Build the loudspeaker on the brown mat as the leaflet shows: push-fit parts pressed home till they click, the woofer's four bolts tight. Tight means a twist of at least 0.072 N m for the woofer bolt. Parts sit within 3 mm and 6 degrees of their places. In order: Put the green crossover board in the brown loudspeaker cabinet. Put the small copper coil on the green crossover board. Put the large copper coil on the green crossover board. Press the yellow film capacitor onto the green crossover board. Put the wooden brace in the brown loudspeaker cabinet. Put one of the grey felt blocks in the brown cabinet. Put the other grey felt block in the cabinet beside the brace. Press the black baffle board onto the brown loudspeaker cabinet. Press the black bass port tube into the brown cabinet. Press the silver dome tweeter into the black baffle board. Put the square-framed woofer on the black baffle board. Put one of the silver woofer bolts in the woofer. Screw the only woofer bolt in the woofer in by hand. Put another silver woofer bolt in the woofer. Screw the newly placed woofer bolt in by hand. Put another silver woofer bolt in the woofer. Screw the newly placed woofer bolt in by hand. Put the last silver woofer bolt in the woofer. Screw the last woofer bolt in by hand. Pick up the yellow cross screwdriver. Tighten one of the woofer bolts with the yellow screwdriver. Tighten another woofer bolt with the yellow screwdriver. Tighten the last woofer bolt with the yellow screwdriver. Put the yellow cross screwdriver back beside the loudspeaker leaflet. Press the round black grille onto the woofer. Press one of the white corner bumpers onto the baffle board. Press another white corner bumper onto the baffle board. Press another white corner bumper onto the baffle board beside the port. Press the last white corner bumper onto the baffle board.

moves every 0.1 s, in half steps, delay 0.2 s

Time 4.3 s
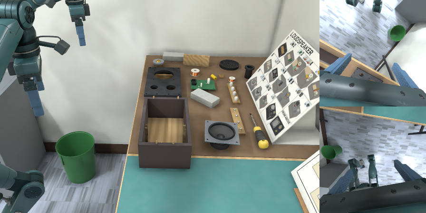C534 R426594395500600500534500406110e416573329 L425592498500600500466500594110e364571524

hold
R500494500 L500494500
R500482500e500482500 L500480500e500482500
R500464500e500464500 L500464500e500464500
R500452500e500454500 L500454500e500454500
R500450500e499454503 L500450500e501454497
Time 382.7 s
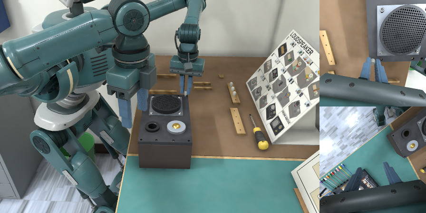C534 R489586368500600500541500591056e421554347 L524629463500600500404500527013e532561537

L500510500
L500510500
L499512498
L499500498
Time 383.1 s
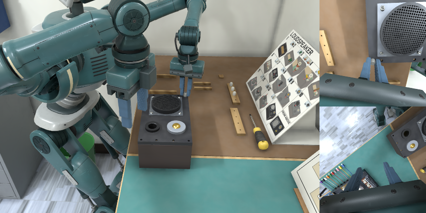C534 R489586368500600500541500591056e421554347 L524631464500600499404500527013e532562537

hold
hold
hold
hold
hold
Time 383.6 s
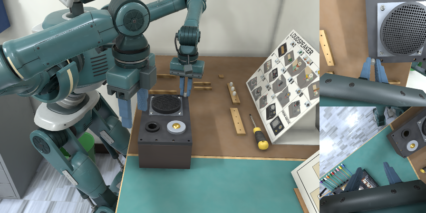C534 R489586368500600500541500591056e421554347 L524631464500600499404500527013e532562537

L499500498500500500515
L499500498500500500508
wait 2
L502488499
L503466501
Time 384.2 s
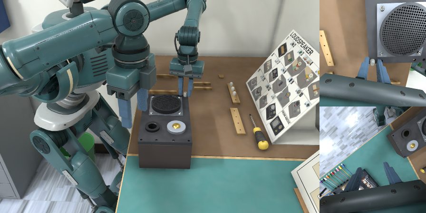C534 R489586368500600500541500591056e421554347 L524631463500600499404500527021e533562537

L518462514
L545486534
L568510550500500500508
L579524560
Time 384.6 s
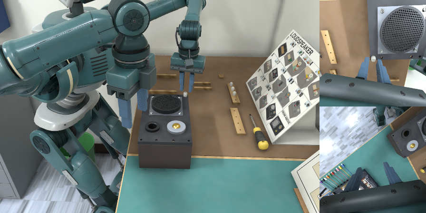C534 R489586368500600500541500591056e421554347 L528625467500600499404500527021e531561541

L582528561
L584530562e490522544
L582530561
L582530563
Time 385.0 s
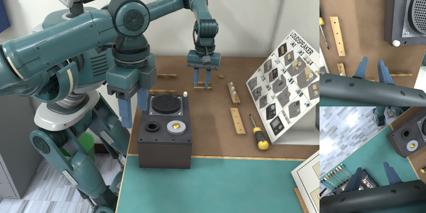C534 R489586368500600500541500591056e421554347 L543630478500600499404500527029e530567553

L582530563
L583530560
L581528559502500499500
L579528560
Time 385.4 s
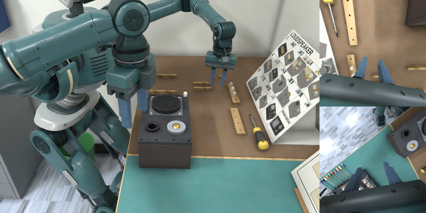C534 R489586368500600500541500591056e421554347 L561637492499600499404500527029e528572559

L571526553e502508499
L554520541e503506496
L533512524
L514506511
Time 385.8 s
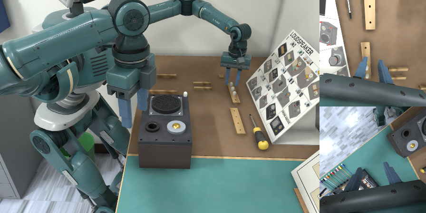C534 R489586368500600500541500591056e421554347 L578643505499600500404499527029e528575559

L505500502
hold
hold
hold
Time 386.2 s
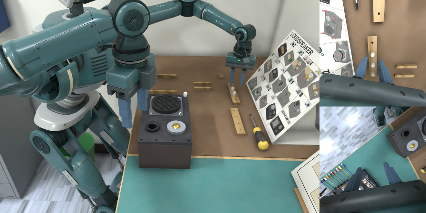C534 R489586368500600500541500591056e421554347 L580644507500600500404500527029e529576559

L499516498
L499534498
L500542500
L500542500
L498536501
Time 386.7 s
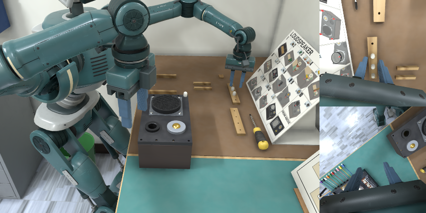C534 R489586368500600500541500591056e421555347 L580649506500600500404500527029e529578559

L498530501
L500516500
hold
hold
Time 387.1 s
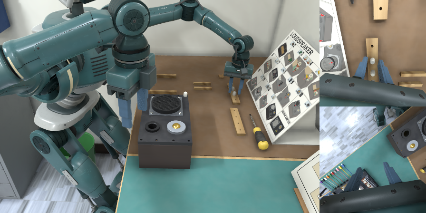C534 R489586368500600500541500591056e421555347 L580656506500600500404500527029e530581558

hold
L501500502500500500471
hold
hold
hold
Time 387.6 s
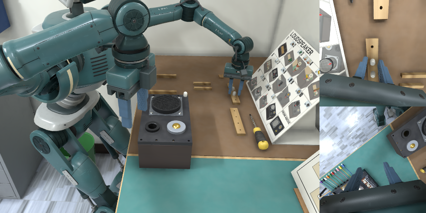C534 R489586368500600500541500591056e421555347 L580656507500600500404500527020e530581558

hold
hold
L499486498
L496462497
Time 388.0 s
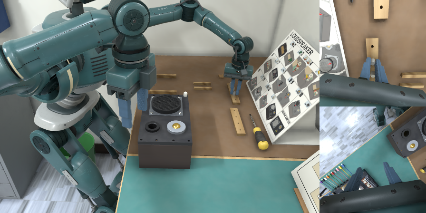C534 R489586368500600500541500591056e421555347 L580655507500600500404500527013e530581558

L477448489
L444452475
L419460463
L408468459e489476514
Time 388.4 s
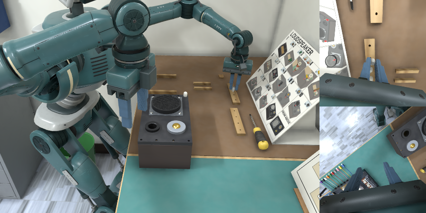C534 R489586368500600500541500591056e421555347 L574646504500600500404500527013e528577561

L404470456e492474506
L404470456
L404470456
L404470456
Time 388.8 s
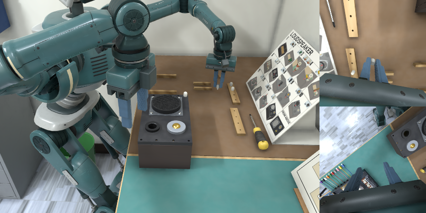C534 R489586368500600500541500591056e421555347 L554639494500600500404500527013e526572563

L404470455
L404470455
L404470456
L404470456e510464456
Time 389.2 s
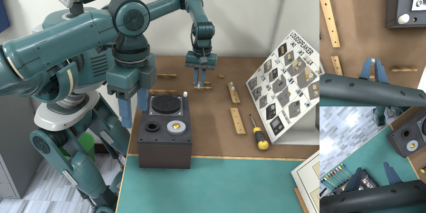C534 R489586368500600500541500591056e421555347 L534633484500600500404500527013e527568558

L404470456e509460447
L404470456e507460439
L404472456e505460431
L406470456e502458424
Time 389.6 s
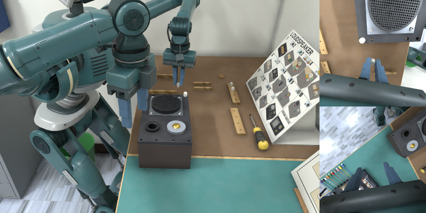C534 R489586368500600500541500591056e421555347 L510625474501600500404501527013e529559547

L407474457e496458420
L412480457
L435498469
L468522484
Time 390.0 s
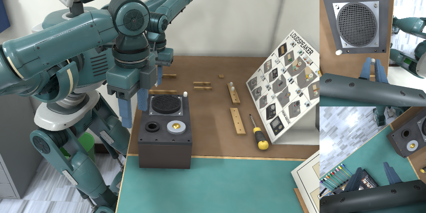C534 R489586368500600500541500591056e421554347 L491620465501600500404501527013e528550529

L491530495
hold
L500504500
L500500500
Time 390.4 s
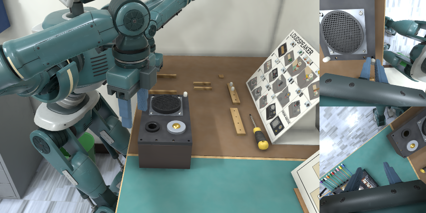C534 R489586368500600500541500591056e421554347 L489625463500600500404500526013e529551524

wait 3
L503502501
hold
L500504500
L500508500
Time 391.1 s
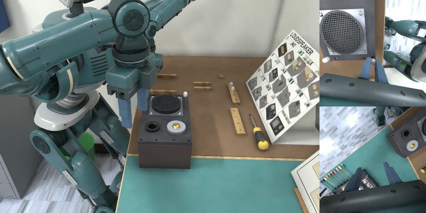C534 R489586368500600500541500591056e421554347 L489625464500600500404500527013e529551524

L500512500
L500512500
L500512500
L500512500
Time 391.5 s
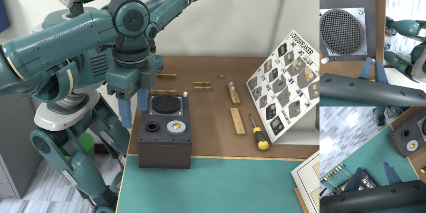C534 R489586368500600500541500591056e421554347 L489627464500600500404500527013e529552523

L500510500
L500508500
L500506500
L500506500
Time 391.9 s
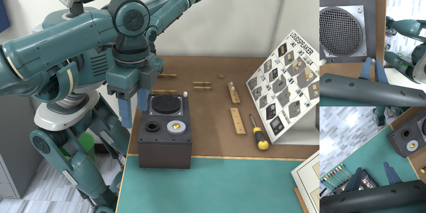C534 R489586368500600500541500591056e421554347 L489629464500600500404500527013e530553523

L500508500
L500508500
L500508500
L499510498
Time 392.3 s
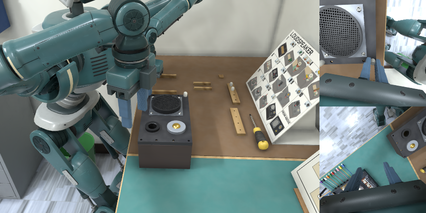C534 R489586368500600500541500591056e421554347 L489630464500600500404500527013e530554522

L500500500
hold
hold
hold
hold
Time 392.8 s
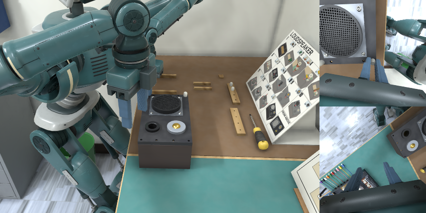C534 R489586368500600500541500591056e421554347 L489630464500600500404500527013e530554522

hold
L499500498500500500514
L499500498500500500508
L500500500
hold
L501490502
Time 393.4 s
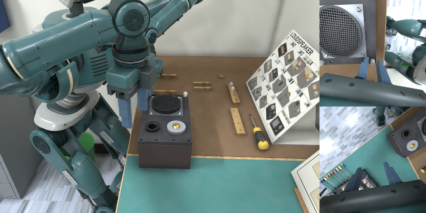C534 R489586368500600500541500591056e421554347 L489630463500600500404500527021e530554522

L504466503
L517458517
L542474542
L563494563
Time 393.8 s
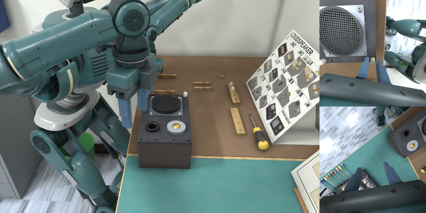C534 R489586368500600500541500591056e421554347 L490626464500600500404500527021e529552527

L573504572
L575508575e482538617
L578508576e471538613
L576508577e462538604
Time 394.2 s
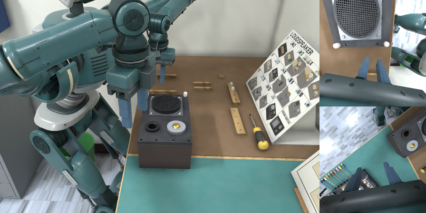C534 R489586368500600500541500591056e421554347 L505625480500600499404500527021e528559551

L578508576
L577506574
L575506575
L566506566
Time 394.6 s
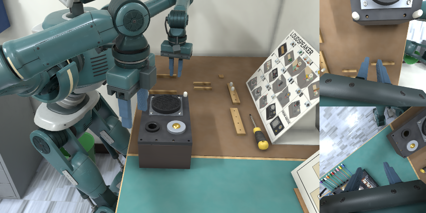C534 R489586368500600500541500591056e421555347 L519626495499600499404500527021e519569572

L552506549
L535504532
L516502515
hold
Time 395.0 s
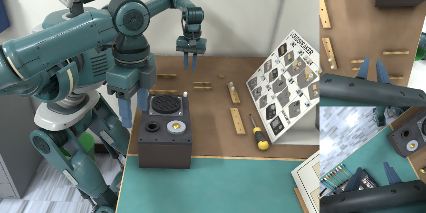C534 R489586368500600500541500591056e421554347 L532628508499600499404499527021e512574581

hold
hold
B501497500
B503491500
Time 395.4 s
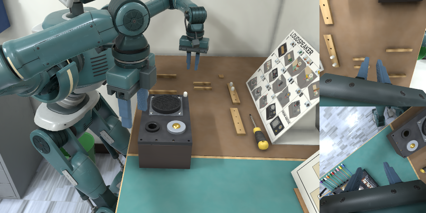C534 R489586368500600500541500591056e421554347 L533628509500600500404500527021e512574581

B506484500
B508478500
B510473500
B511469500
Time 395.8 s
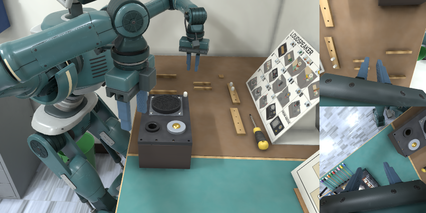C534 R489586363500600500541500591056e421554341 L533628504500600500404500527021e512574574

B512467500
B512466500
B511467500
B511469501
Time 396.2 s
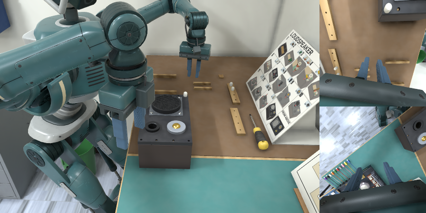C534 R489586348500600500541500591056e420554326 L533628489500600500404500527021e512574559

B510473501
B508477500
B506483500
B504489500
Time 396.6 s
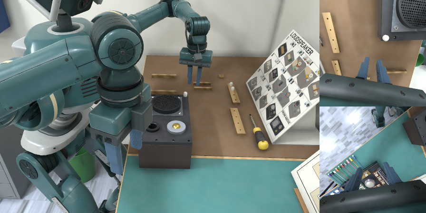C534 R489586333500600500540500591056e420554313 L532628474500600500404500527021e511574546

hold
hold
hold
L519506517500500500508 B500499500
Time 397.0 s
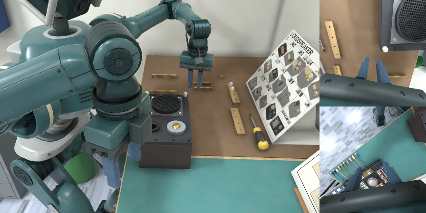C534 R489586330500600500540500591056e420554310 L532628471500600500404500527021e511574543

L539512537
L556518553
L569524563
L574526569
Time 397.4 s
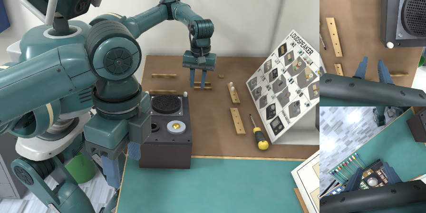C534 R488586330500600500540500591056e420554309 L538629476500600500404500527029e508577546

L574524569
L574522569
L575524571
L574524569e505496496
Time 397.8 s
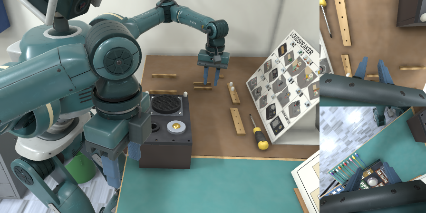C534 R488586330500600500540500591056e420554309 L553635491499600500404499527029e505581549

L576524568501500497500
L575522566
L569522563
L556516549
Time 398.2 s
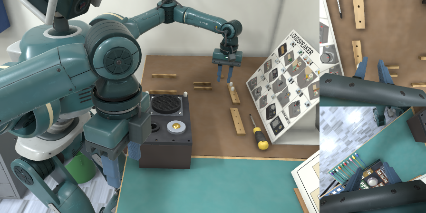C534 R488586330500600500540500591056e420554309 L570640507500600500404500526029e508580547

L539512532
L521506517
hold
L502498499
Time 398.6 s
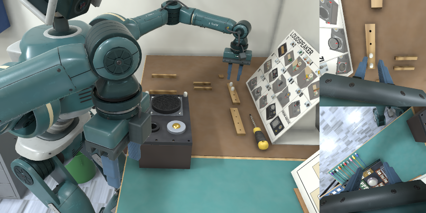C534 R488586330500600500540500591056e420554309 L580644517500600500404500526029e511581544

hold
L500502500
L499518498
L499534498
L499542498
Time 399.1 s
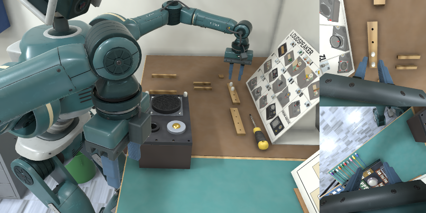C534 R488586330500600500540500591056e420554309 L580644517500600500404500527029e511581544

L500542500
L498536501
L498528501
L500516500
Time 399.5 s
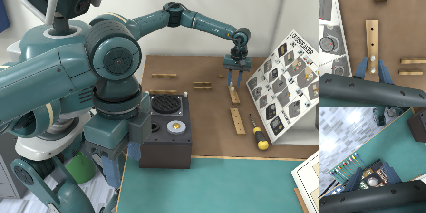C534 R488586330500600500540500591056e420554309 L580654517500600500404500527029e512583544

hold
hold
L500500500500500500471
hold
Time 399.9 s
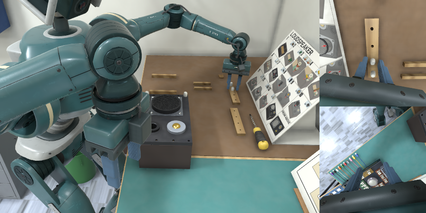C534 R488586330500600500540500591056e420554309 L580656517500600500404500527029e512584543

hold
hold
hold
hold
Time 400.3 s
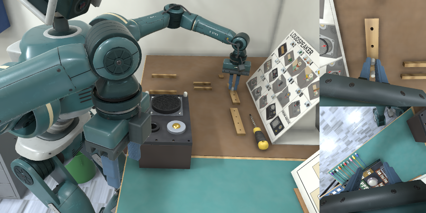C534 R488586330500600500540500591056e420554309 L580656517500600500404500526013e512584543

L500496500
L499474498
L494452492
L471448467500496500500
L450458440500492500500
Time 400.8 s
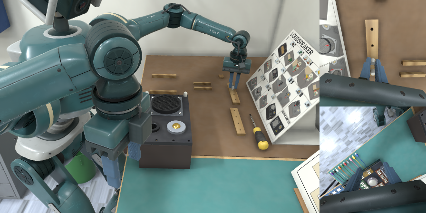C534 R488586330500600500540500591056e420554309 L579649515500600500403500526013e511583544

L439466427500490500500e485490511
L435468422498488501500e490486507
L433470419499488503500
L432470417499490503500
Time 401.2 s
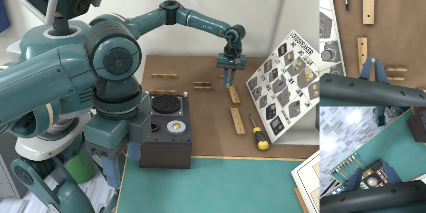C534 R488586330500600500540500591056e420554309 L568642501501600500402501519013e508581547

L432470417498490501500
L433472419500490500500
L433472419501490502500
L433470419499490503500e526474470
